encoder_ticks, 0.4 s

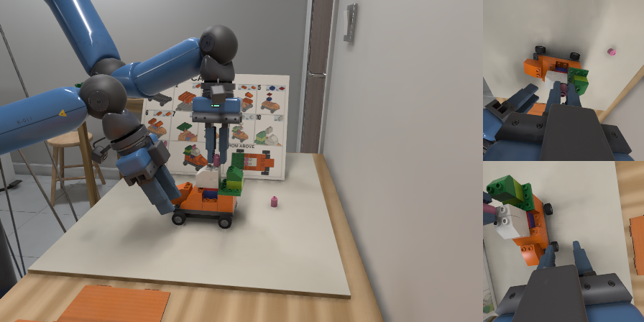R joints -21 -1 109 0 -82 17, 488 -58 84, 40 15 -90, 10 -99 -12, 38. L joints -17 26 87 8 -109 115, 560 36 145, 2 -15 -99, 100 8 0, 15. Torso joints 704. Base. Camera 743 -614 396, -18 92 -36, 98 20 1
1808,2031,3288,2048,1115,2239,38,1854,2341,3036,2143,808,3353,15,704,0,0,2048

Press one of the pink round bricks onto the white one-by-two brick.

1808,2032,3287,2048,1115,2238,38,1852,2339,3023,2143,823,3353,0,704,0,0,2048
